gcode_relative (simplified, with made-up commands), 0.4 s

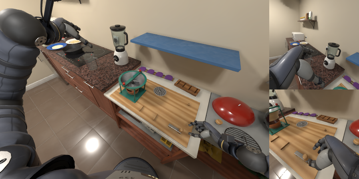R 368 -276 949, 14 62 -77, 97 -23 0, 22, tips 15 21 124, 15 72 125, 7 43 74, -10 40 66, -21 39 60. L 536 318 1350, 72 -28 -63, -59 -73 -34, 96, tips 15 12 123, 21 -106 124, 4 -106 125, -13 -107 122, -28 -104 102. Base. Camera 129 13 1483, 68 11 -73, 17 -99 0

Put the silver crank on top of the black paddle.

T1 G91 G1 X1.7 Y22.7 Z-27.7 A0.1 B-0.5 C-0.5 S21.8
